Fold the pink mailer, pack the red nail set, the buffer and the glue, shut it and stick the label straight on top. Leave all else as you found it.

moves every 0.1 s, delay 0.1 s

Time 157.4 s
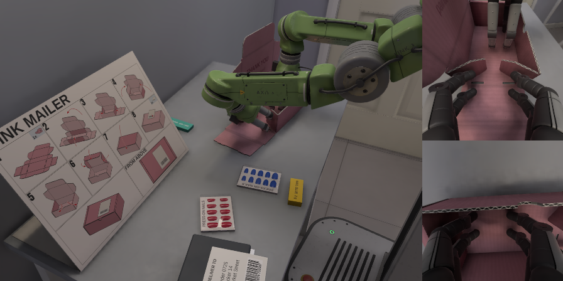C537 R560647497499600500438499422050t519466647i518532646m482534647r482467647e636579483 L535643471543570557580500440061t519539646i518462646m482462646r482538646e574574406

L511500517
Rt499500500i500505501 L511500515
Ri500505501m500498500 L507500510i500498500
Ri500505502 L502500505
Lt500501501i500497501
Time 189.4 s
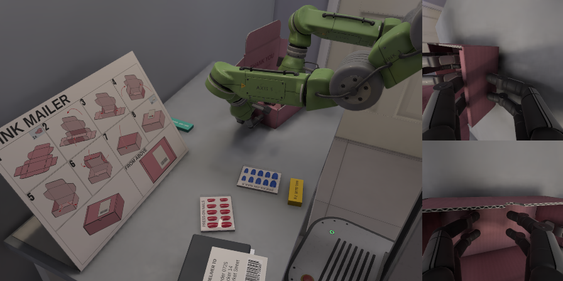C537 R560645498484597481440475424048t519469646i518533647m482533647r482467646e642580482 L536645476542576550451565442012t519497636i518470646m482469646r482499636e575580408

Rt499485502 L503498504497500502500t500515505i500496500m500496500r500514505
L503496504495500504500t500528508i500491501m500491501r500527508
L502495504492500507500t500534508i500493501m500493501r500531508
Rr500493502 L502494503490500509500t500519505i500497501m500498501r500518505
Rt499485503 L502495503490500510500t500505502i500502500m500502500
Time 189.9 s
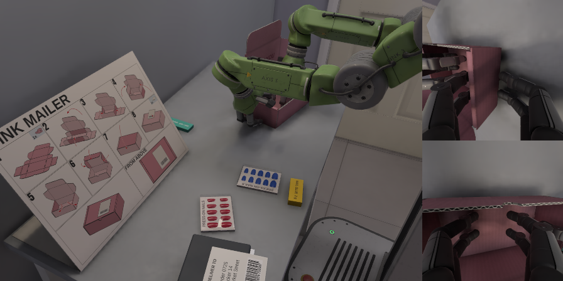C537 R560645498484597481439475424049t519468646i518533647m482533647r482466646e642580482 L537643477535584542446554436049t519528645i518464647m482463647r482526645e578579408

Rt499485502 L501496502491500508500i500504500m500504500
Rr500494502 L500497502494500505500i500505500m500505500
Rt499485502 L500500502497500503500i500505500m500505500
L500501501i500504500m500505500
Li500503500
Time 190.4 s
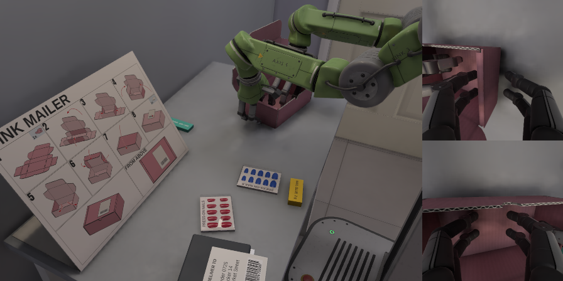C537 R560645498484597481439475424049t519468647i518533647m482533647r482466647e642580482 L537642477524591532440540431044t519529647i518469647m482468647r482529646e580578407

hold
R504509500 L499499502
R504504501 L500496502497500502500
R506495503499499500500t499486501r500495501 L501493503494500505500
R509484504502500501500 L502488503491501509500
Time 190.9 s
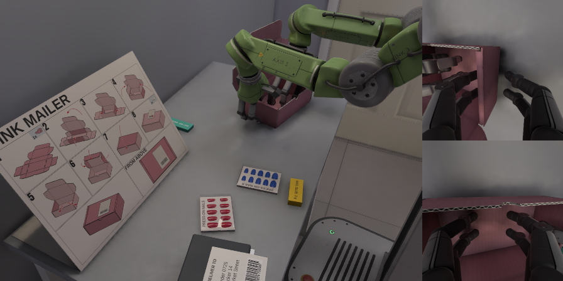C537 R560644498485597481439476424055t518462648i518533647m482533647r482463648e642580482 L537641478522593530440537430042t519529647i518471647m482471647r482529646e580578408

R510473505506501502500t500500499r500503499 L504483502490501511500
R514469504510502501500t501510499r500505499 L509480497491500513500
R516470504513503500500t501512499r500505499 L512478493494499515500
R516472505515504500500 L516476489496499516500
R515474505515503500500 L517477487498499515500
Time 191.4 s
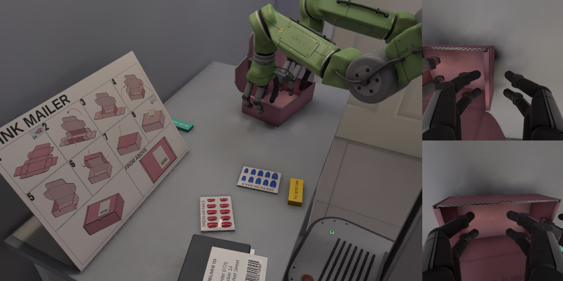C537 R567630501483599498437488423053t518464647i518533647m482533647r482466647e652576479 L540631476499599516434511426042t519529647i518471647m482471647r482529646e587576403

R511480504511502499500t500502500 L514482489500499512500
R508487503507502499500 L509488493500499508500
L504495497
hold
R500501500 L500501499
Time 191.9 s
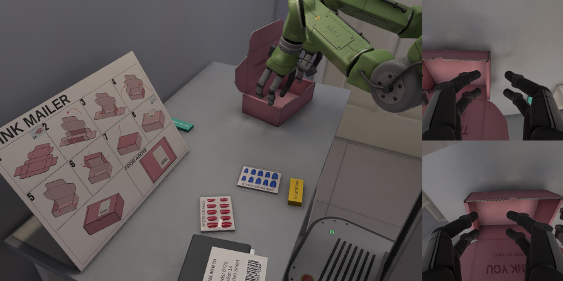C537 R571622503484598513434500425050t519467647i518533647m482533647r482466647e655575479 L545623472483597515434500425042t519529647i518471647m482471647r482529646e591575396

hold
R501500501 L499500497500501500500t500504500i500496500m500496500r500504500
R500499507 L492501491499504500500t500510500i500491500m500491500r500509500
R499498515 L484501484499508499500t500515500i500486500m500486500r500515500
R497498525 L475501475499513499500t500517500i500483500m500483500r500517500
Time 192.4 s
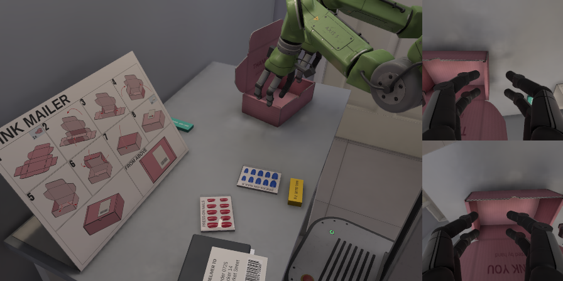C537 R571622506484598513434499425050t519467647i518533647m482533647r482466647e654575479 L542624469484598515431500428054t519535647i518466647m482466647r482534646e592575395

R496498530501500500500 L468502469498516499500t500515500i500484500m500484500r500516500
R497498525 L465503467497517499500
R499498516 L465502466497517500500
R500499507 L466501466497517500500
L466502466497517499500
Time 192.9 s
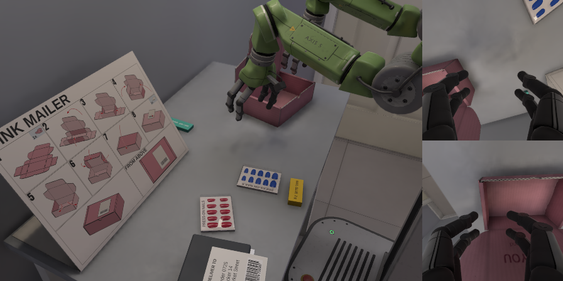C537 R570621518484598513434500425050t519467647i518533647m482533647r482466647e649575479 L524625453491598515413499452088t519552647i518448647m482448647r482552646e591576399

L466502466497517499500
L466502466497517500500
L467502466497517500500
L471501464497516500500
L481501460498512500500
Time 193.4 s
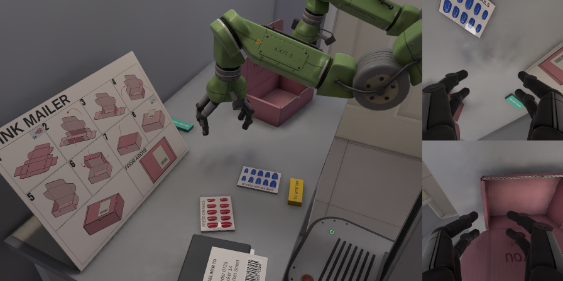C537 R570621518484598514434500425050t519467647i518533647m482533647r482466647e649575479 L505626435498599513402500482089t519553647i518448647m482448647r482552646e578576403

R501499500 L491502457499507500500
L499502454499504500500
L502501453499503501500
L503502452499502501500
R501500500 L503503452498502500500
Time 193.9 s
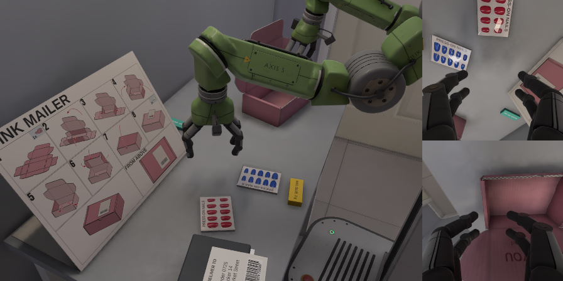C537 R570621518484598514434500425050t519467647i518533647m482533647r482466647e649575479 L502627410499599512400500493089t519553647i518448647m482448647r482552646e578577400

L503503453498503500500
L503502456
L502501465499502500500
L502501476
L502500488
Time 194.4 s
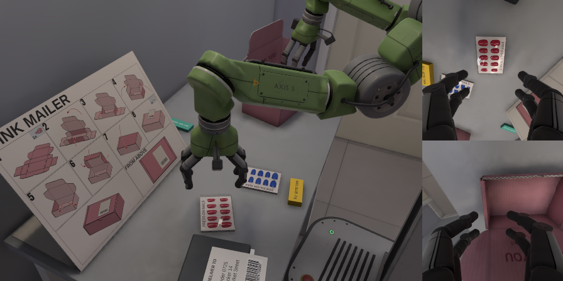C537 R570621518484598514434500425050t519467647i518533647m482533647r482466647e649575479 L502629388500599511400500498089t519553647i518448647m482448647r482552646e577577397

hold
hold
hold
hold
hold
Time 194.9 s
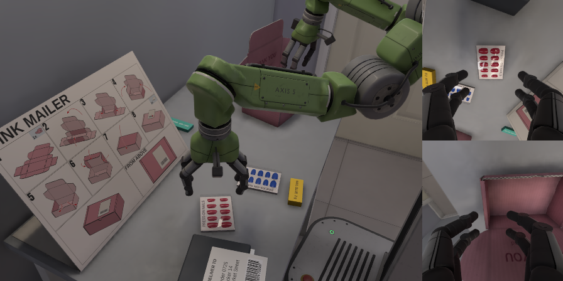C537 R570621518484598514434500425050t519467647i518533647m482533647r482466647e649575479 L502629386500599511400500498089t519553647i518448647m482448647r482552646e577577397

L501499499
hold
hold
L502504499
L503510498500499500500
L504518496
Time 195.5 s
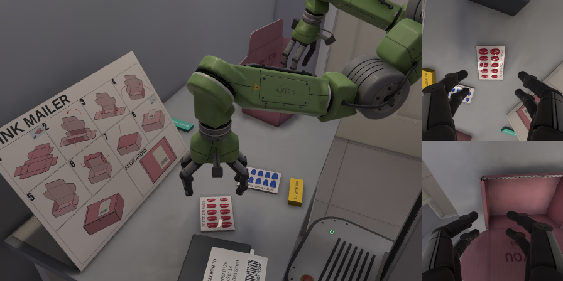C537 R570621518484598514434500425050t519467647i518533647m482533647r482466647e649575479 L503630385500599511400500498089t519553647i518448647m482448647r482552646e577578397

L504524494500498500500
L504524495
L503522497
L502519498
L501516499
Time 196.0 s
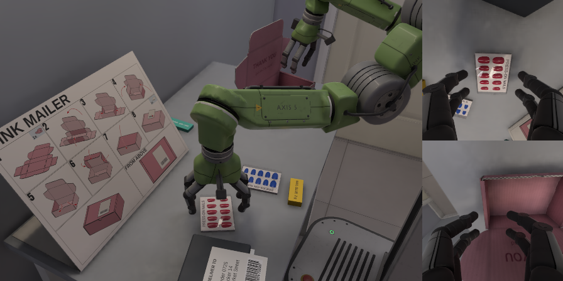C537 R570621518484598514434500425050t519467647i518533647m482533647r482466647e649575479 L504643383500599511400501495089t519553647i518448647m482448647r482552646e578581397

L501511500
L501508500
Le502508501
L502501500
hold
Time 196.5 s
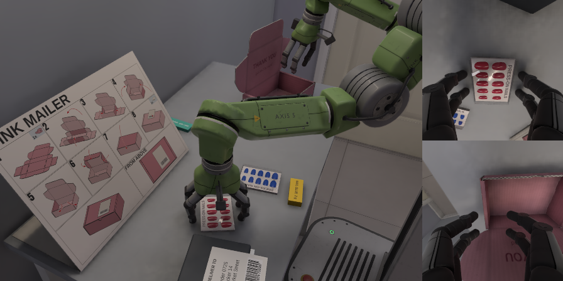C537 R570621518484598514434500425050t519467647i518533647m482533647r482466647e649575479 L504647383500599510400501495090t519553647i518447647m482448647r482552646e578583397

hold
Lt499493500i500506500m500505500r500494500
Lt499487500i500511500m500510500r500488500
Li500512500m500511500r500487500
Li500512500m500511500r500488500
Lt500495500i500511500m500500499r500499500
